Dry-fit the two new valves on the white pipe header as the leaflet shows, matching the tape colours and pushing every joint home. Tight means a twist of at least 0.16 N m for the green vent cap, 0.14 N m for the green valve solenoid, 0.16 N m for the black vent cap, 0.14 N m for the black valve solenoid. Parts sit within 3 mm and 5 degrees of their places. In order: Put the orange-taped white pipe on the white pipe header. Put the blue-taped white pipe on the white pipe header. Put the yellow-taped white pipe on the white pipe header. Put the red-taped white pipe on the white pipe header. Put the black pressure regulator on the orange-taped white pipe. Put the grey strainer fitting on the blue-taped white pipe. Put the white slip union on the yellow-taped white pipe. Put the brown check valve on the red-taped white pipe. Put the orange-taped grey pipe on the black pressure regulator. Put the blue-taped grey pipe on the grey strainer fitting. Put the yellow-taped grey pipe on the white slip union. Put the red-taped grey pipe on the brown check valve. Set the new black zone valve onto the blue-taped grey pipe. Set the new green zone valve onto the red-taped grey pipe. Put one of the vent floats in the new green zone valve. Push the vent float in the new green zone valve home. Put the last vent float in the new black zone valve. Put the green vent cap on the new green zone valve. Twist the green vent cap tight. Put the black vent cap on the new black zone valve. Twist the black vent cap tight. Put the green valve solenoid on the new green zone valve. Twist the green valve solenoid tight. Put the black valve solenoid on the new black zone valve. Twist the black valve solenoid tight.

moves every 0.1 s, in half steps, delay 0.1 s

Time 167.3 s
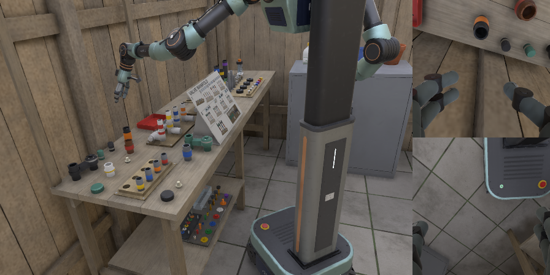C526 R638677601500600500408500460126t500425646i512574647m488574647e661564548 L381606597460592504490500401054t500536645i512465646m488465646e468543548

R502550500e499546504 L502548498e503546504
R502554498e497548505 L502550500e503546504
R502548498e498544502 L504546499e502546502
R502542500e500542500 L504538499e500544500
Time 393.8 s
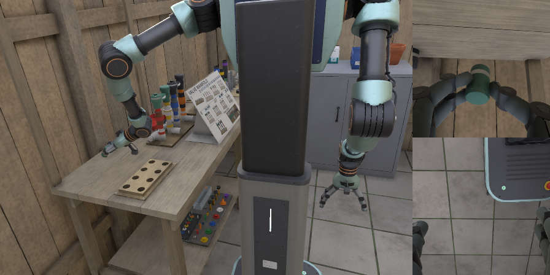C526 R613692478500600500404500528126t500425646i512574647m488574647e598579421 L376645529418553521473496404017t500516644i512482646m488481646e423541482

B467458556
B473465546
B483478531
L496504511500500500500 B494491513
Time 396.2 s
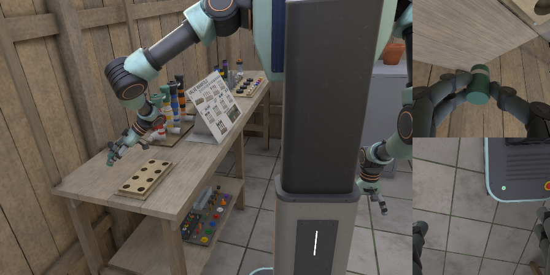C526 R626692469500600500401500510126t500425646i512574647m488574647e620579411 L392638510427565480525499403018t500516644i512482646m488481646e436549459

L494442600509484486500
L496444596509488486500
L497442598509492486500
L498442597509496488500
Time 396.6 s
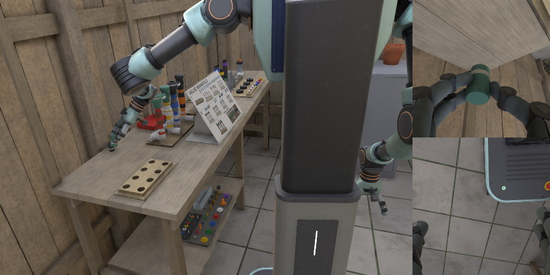C526 R626692469500600500401500510126t500425646i512574647m488574647e620579411 L391626531439575475538501407018t500516644i512482646m488481646e436551473

L503440596509500488500
L508438597509504488500
L516438593509508488500
L525438592509512488500
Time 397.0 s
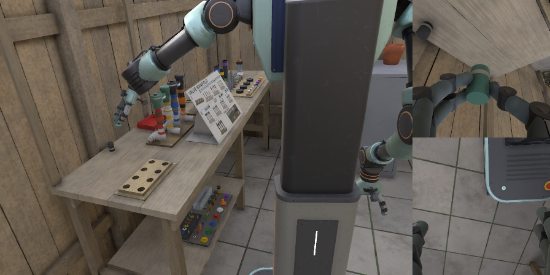C526 R626692469500600500401500510126t500425646i512574647m488574647e620579411 L392614552447582479539502408018t500516644i512482646m488481646e441555487

L531436587507516490500
L540436583507520490500
L554434574507524490500
L565434566506526491500
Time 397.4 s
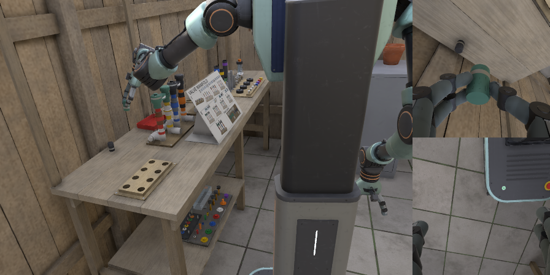C526 R626692469500600500401500510126t500425646i512574647m488574647e620579411 L399602571453588489529503404018t500516644i512482646m488481646e447556501

L574438557504528492500
L581440554504530492500
L584448551502532493500
L582460548502532493500
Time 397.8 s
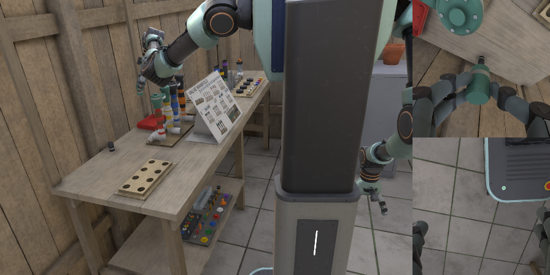C526 R626692469500600500401500510126t500425646i512574647m488574647e620579411 L414589584458591501509505401018t500516644i512482646m488481646e451556508

L558490534501526494500
L532514516499516496500t500469483i500528486
L511516504500508497500
L504506499
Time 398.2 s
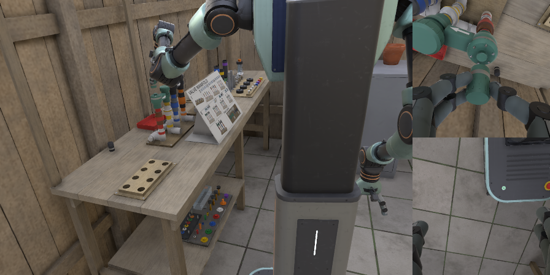C526 R626692469500600500401500510126t500425646i512574647m488574647e620579411 L427586592462592508491505401018t500516644i512482646m488481646e456558512

hold
hold
hold
hold
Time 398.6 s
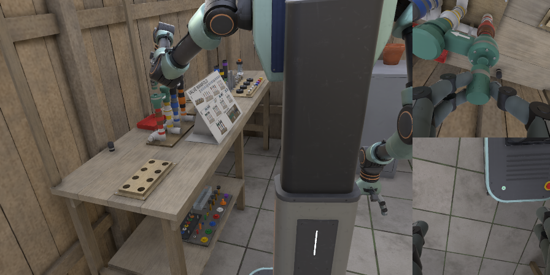C526 R626692469500600500401500510126t500425646i512574647m488574647e620579411 L427588592463592509489506401018t500516644i512482646m488481646e456559512

L502496496
L501496494
hold
hold
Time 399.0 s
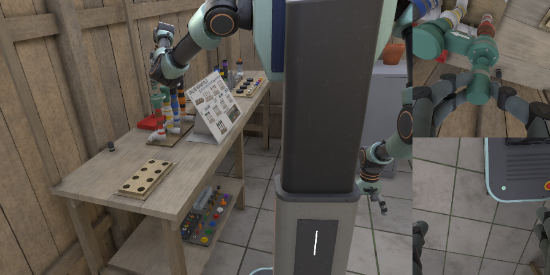C526 R626692469500600500401500510126t500425646i512574647m488574647e620579411 L427588592463592509489506401018t500516644i512482646m488481646e456559511

hold
L503500498
L503506498497500500500
L502512496
L503514498
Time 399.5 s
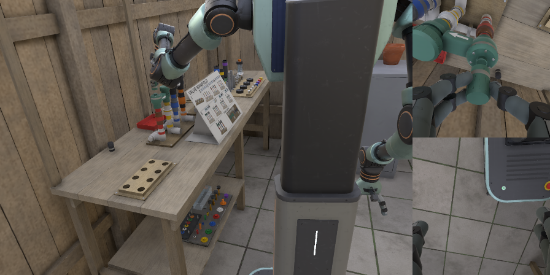C526 R626692469500600500401500510126t500425646i512574647m488574647e620579411 L427589592463593508489504401018t500516644i512482646m488481646e456559512

L502518496
L502520496
L502518496
L503510498501502502500
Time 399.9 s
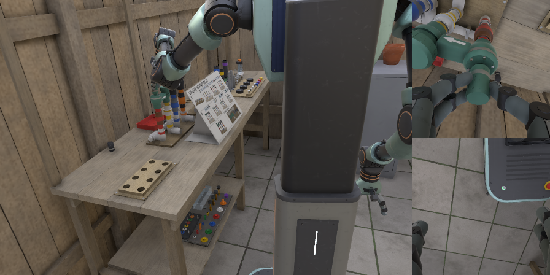C526 R626692469500600500401500510126t500425646i512574647m488574647e620579411 L427594592463593508489504401018t500516645i512482646m488481646e457560511

L503504498501522502500
L499504496500546500500
L496504495499576498500
L496504495499598498500
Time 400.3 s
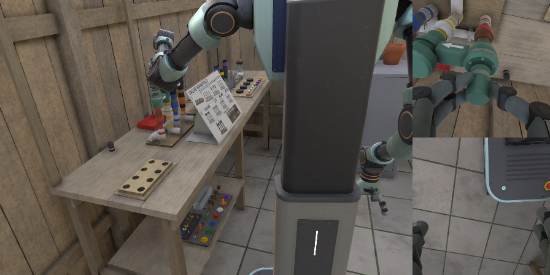C526 R626692469500600500401500510126t500425646i512574647m488574647e620579411 L427594592465592516468505405017t500516645i512482646m488481646e454560507

L496504495500610500500
L495504496502610499500
L496504498499604498500
L497504500499592498500t500469484
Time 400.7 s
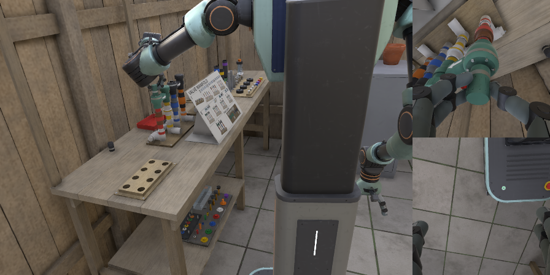C526 R626692469500600500401500510126t500425646i512574647m488574647e620579411 L426594591486592536411504454017t500516644i512482646m488481646e440550493

L498504501499590498500
L498504501500588500500
L500504503500586500500
L500504503500584500500
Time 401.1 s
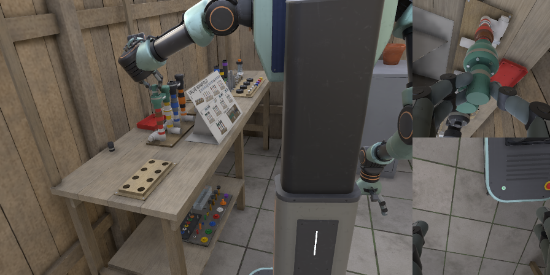C526 R626692469500600500401500510126t500425646i512574647m488574647e620579411 L425594592510593537401504516018t500516645i512482646m488481646e437546493

L500504503500588500500
L502504503499574498500
L504504502499542498500
hold
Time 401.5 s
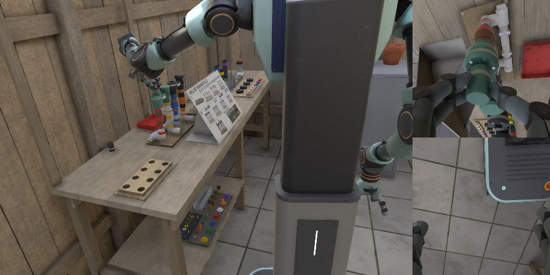C526 R626692469500600500401500510126t500425646i512574647m488574647e620579411 L425594593528592526424505565017t500516645i512482646m488481646e444547505

hold
L505502496t500473487i500524489m500526487
Lt500488496i500510497m500512496
L504500499t500501500i500499500m500499500
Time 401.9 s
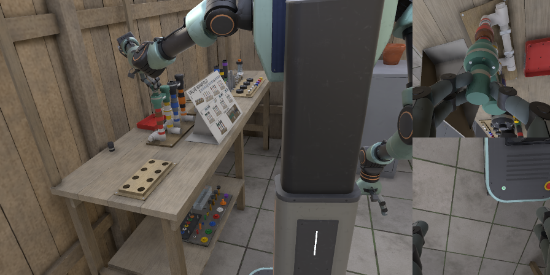C526 R626692469500600500401500510126t500425646i512574647m488574647e620579411 L425594592528592526425504566018t500516645i512482646m488481646e445547507

L504498499498498501500t500502500i500498500m500498500
L506496498492480506500t500503500i500497500m500497500
L506496498484458512500t500503500i500497500m500497500
L508496497478432514500t500503500i500497500m500497500
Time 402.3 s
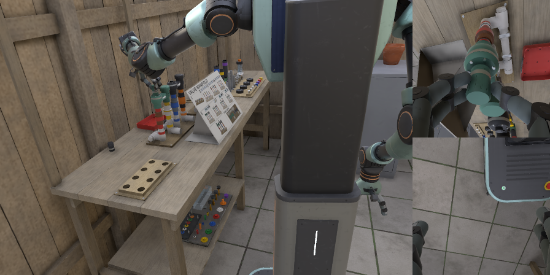C526 R626692469500600500401500510126t500425646i512574647m488574647e620579411 L425594592523594524419504559024t500520645i512479646m488478646e444547506

L508496497477414513500m500499500
L506494498476402508500i500500499
L506494501475396504500t500502500i500499500
L504494502474394499500t500502500
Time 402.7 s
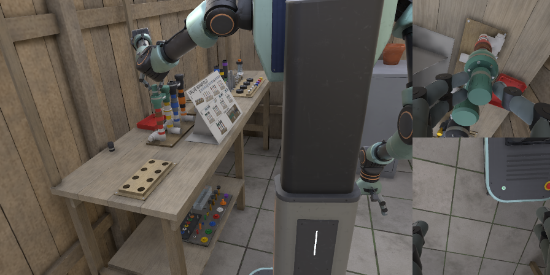C526 R626692469500600500401500510126t500425646i512574647m488574647e620579411 L426594592502599515400502500028t500522645i512478646m488477647e447551508

L503496500474394495500t500502500i500499501m500499500
L504496499482394493500
L505496496493396498500t500501500
L504496495498396501500
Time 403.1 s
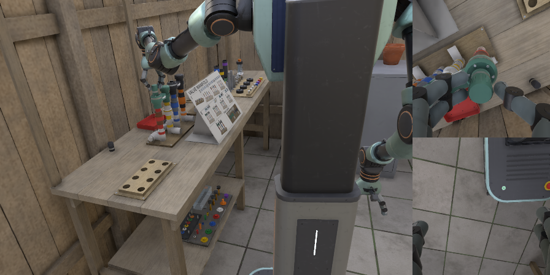C526 R626692469500600500401500510126t500425646i512574647m488574647e620579411 L426594592500600500429500430031t500524645i512476647m488476647e455549519

L502496493500396500500
L503498498500394500500
L503498498500394500500
L504498499501394502500
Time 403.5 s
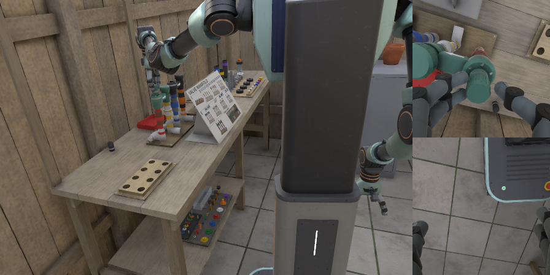C526 R626692469500600500401500510126t500425646i512574647m488574647e620579411 L426594592500600499497499400032t500525645i512476647m488476647e456549520

L503496498501394502500
L503496498500396500500
L503496498500396500500
L504498499500396500500
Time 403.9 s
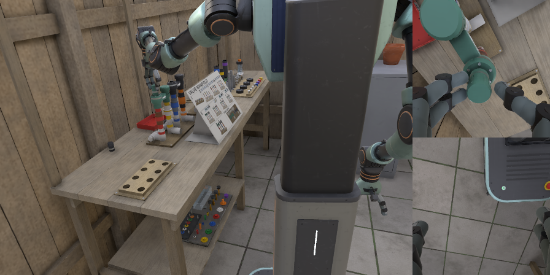C526 R626692469500600500401500510126t500425646i512574647m488574647e620579411 L427594592500600499567499426032t500525645i512476647m488476647e456549520

L503498500500396500500
L503498500500394500500
L502496499501394502500
L502496499501394502500
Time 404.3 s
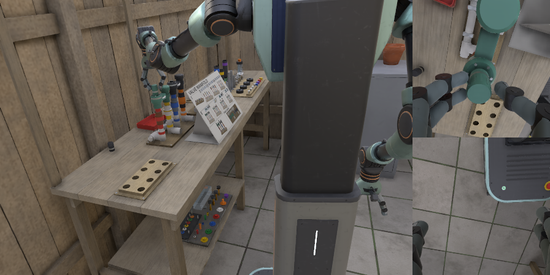C526 R626692469500600500401500510126t500425646i512574647m488574647e620579411 L427594593501600499600499492032t500525645i512476647m488476647e456549520

L502496499500394500500
L502496499500394500500
L502498499500394500500
L502498499500394500500
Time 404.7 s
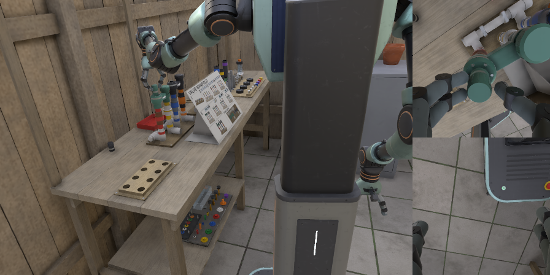C526 R626692469500600500401500510126t500425646i512574647m488574647e620579411 L427594593501600500577500564032t500525645i512476647m488476647e456548520

L500498497500394500500
L499496498501396502500
L499496498500400500500
L500496497500428500500
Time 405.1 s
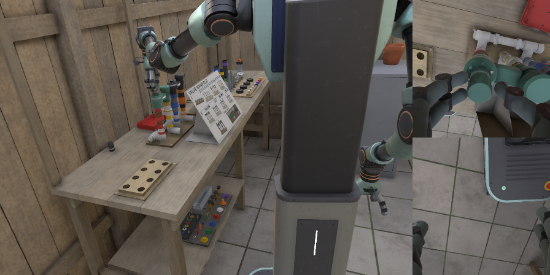C526 R626692469500600500401500510126t500425646i512574647m488574647e620579411 L426594593500600500512500599032t500525645i512476647m488476647e456549520

L503496498500470500500
hold
hold
L502498499t500495500i500505500m500505500
L502498499500504500500
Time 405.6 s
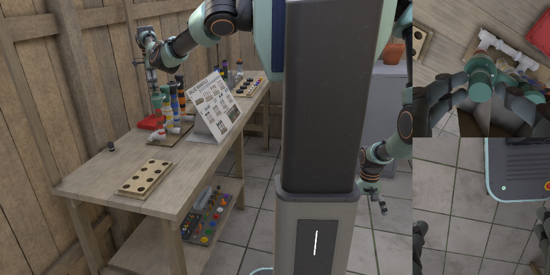C526 R626692469500600500401500510126t500425646i512574647m488574647e620579411 L426594593501600500489500599032t500525645i512476647m488476647e456548520

L502498499500506500500i500505500m500505500
L503496500500512500500t500496500i500505500m500505500
L503496500501530502500t500495500i500500499m500505500
L504498499501552502500t500501500m500505500
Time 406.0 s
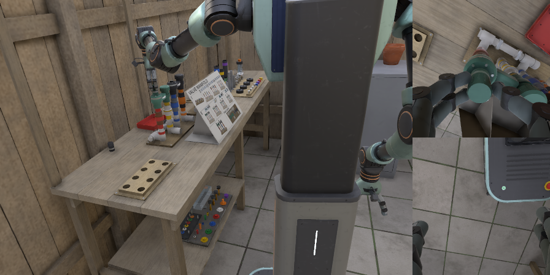C526 R626692469500600500401500510126t500425646i512574647m488574647e620579411 L426594593501600500494500600023t500520645i512480647m488481647e456548521

L506500498500580500500t500493498i500507498m500505498
L506502498500602500500t500481491i500518494m500514494
L505504496500616500500t500473486i500525490m500519491
L505504496500618500500t500472485i500527489m500521491
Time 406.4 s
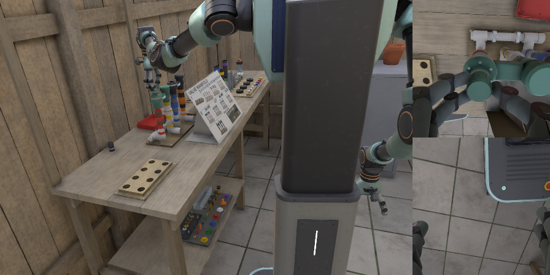C526 R626692469500600500401500510126t500425646i512574647m488574647e620579411 L427594593500600500546500589019t500518645i512480646m488484646e457548521

L505504496500618500500t500470482i500529487m500522489
L505502496502620499500t500469482i500530487m500524489
L505502496500620497500
L505502496499620498500i500531486
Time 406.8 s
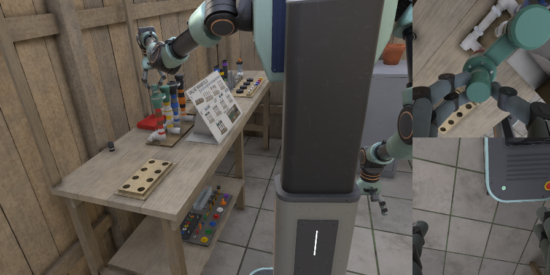C526 R626692469500600500401500510126t500425646i512574647m488574647e620579411 L427594592500600500597500524017t500516644i512480646m488485645e456549520

L503502498500616500500
L505502496500616500500
L505502496499620498500
L502502496499620498500
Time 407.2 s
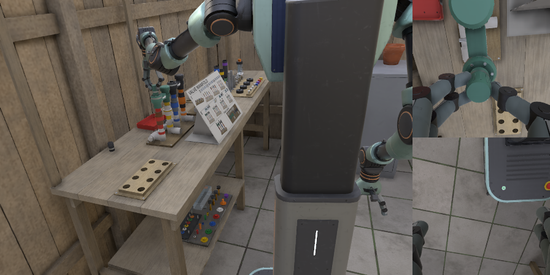C526 R626692469500600500401500510126t500425646i512574647m488574647e620579411 L427594592499600500581501442016t500516644i512481646m488485645e456550519

L502502496499618498500
L502502496499620498500
L500502497499618498500
L500502497497620500500
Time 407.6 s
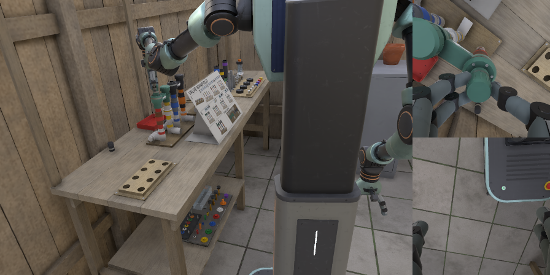C526 R626692469500600500401500510126t500425646i512574647m488574647e620579411 L426594592499600500509501400016t500516644i512481646m488485645e455550518

L500502497498620501500
L500502497498618501500
L500502497497616500500
L500502497497618500500
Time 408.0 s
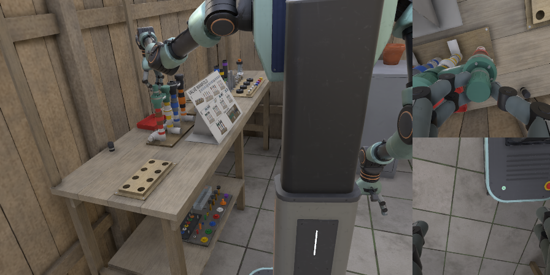C526 R626692469500600500401500510126t500425646i512574647m488574647e620579411 L426594592499600501430500428016t500516644i512481646m488485645e455549519

L500502497500618500500
L499502498500616500500
L500502497498616501500
L502502499498618501500
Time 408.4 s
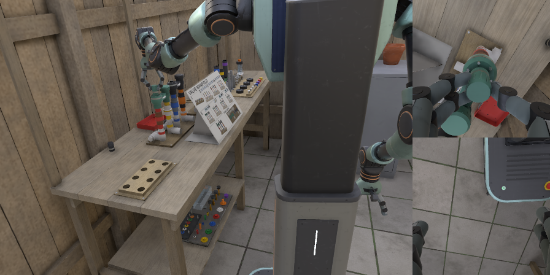C526 R626692469500600500401500510126t500425646i512574647m488574647e620579411 L426595593500600501400500506016t500516644i512481646m488485645e456549520

L502502499498616501500
L502502499500610500500
L500502497500570500500
L499502496501528502500
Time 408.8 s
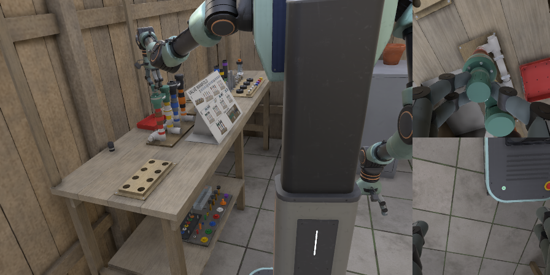C526 R626692469500600500401500510126t500425646i512574647m488574647e620579411 L426595594501600500437500578016t500516644i512481646m488485645e457548521

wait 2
L499500496500498500500t500476488i500524491m500518493
Lt500491497i500508498m500506498
L499498496t500501500i500499500m500499500
L499498496500494500500t500502500i500498500m500498500
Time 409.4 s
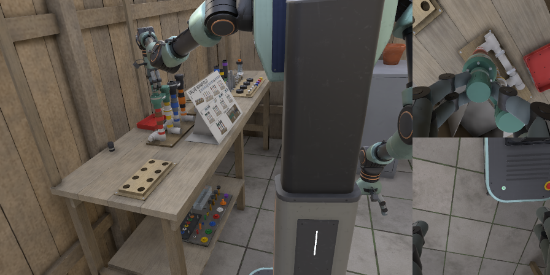C526 R626692469500600500401500510126t500425646i512574647m488574647e620579411 L426595593500600500448500585017t500517644i512480646m488485646e456548521

L499498496500474500500t500503500i500497500m500497500
L499496496500450500500t500503500i500497500m500497500
L498496494500420500500i500497500m500497500
L500496493500394500500i500499500
